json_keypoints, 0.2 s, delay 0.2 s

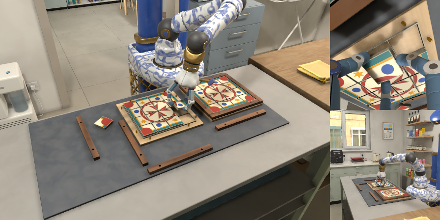R 454 -147 62, 0 -19 -98, 49 -85 17, 51, tips 0 -35 147, 25 14 146, -31 20 147. Base. Camera 1179 -601 680, -70 37 -61, 46 89 1
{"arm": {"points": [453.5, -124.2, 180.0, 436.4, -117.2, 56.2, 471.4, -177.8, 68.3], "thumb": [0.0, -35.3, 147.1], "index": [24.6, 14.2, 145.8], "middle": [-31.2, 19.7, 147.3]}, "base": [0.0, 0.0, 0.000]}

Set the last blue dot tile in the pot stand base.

{"arm": {"points": [455.7, -123.8, 169.4, 440.3, -124.0, 47.2, 467.7, -171.8, 56.6], "thumb": [0.0, -28.0, 145.2], "index": [23.4, 13.3, 145.3], "middle": [-24.8, 11.0, 145.2]}, "base": [0.0, 0.1, 0.000]}
